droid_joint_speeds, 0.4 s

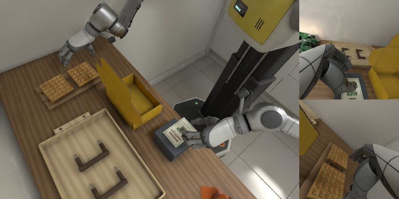R joints 41 45 -55 98 18 -61 50, 732 -234 124, 18 -14 -97, 97 21 15, 104, tips 8 -15 130, 25 117 132, 7 118 133, -11 118 129. L joints -13 62 -32 143 -5 -48 114, 442 244 174, 31 -63 -71, -90 -44 0, 36, tips 14 -24 134, 25 -76 135, 6 -77 135, -11 -77 131. Torso joints 862. Base. Camera 706 437 751, -26 -49 -83, -93 37 7

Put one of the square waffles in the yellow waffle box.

[0.18, -0.01, -0.17, -0.25, 0.50, 0.14, -0.51, 0.00, 0.000, 0.000, 0.000, 0.000, 0.000, 0.000, 0.000, 0.000, 0.000, 0.000, 0.000, 0.000, -0.01, 0.00, 0.00, 0.01, -0.01, 0.00, 0.00, 0.65, 0.000, 0.000, 0.000, 0.000, 0.000, 0.000, 0.000, 0.000, 0.000, 0.000, 0.000, 0.000, 0.000, 0.000, 0.000, 0.000]
